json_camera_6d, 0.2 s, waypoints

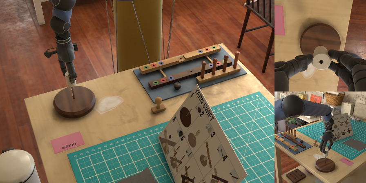R -286 -70 1671, 2 72 70, -40 -64 66, 32, tips 0 -27 176, 15 27 178, -15 27 178. Base. Camera 2163, -2 -73 -69
{"arm": {"position": [-0.286, -0.070, 1.671], "rotation": [-0.918, 0.291, -0.268, -0.395, -0.636, 0.663], "gripper": 0.032, "thumb": [0.000, -0.027, 0.176], "index": [0.015, 0.027, 0.178], "middle": [-0.015, 0.027, 0.178]}, "base": [0.000, 0.000, 0.000]}

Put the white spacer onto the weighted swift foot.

{"arm": {"position": [-0.286, -0.067, 1.673], "rotation": [-0.918, 0.290, -0.269, -0.395, -0.635, 0.664], "gripper": 0.017, "thumb": [0.000, -0.013, 0.171], "index": [0.015, 0.014, 0.174], "middle": [-0.015, 0.015, 0.175]}, "base": [0.000, 0.000, 0.000]}
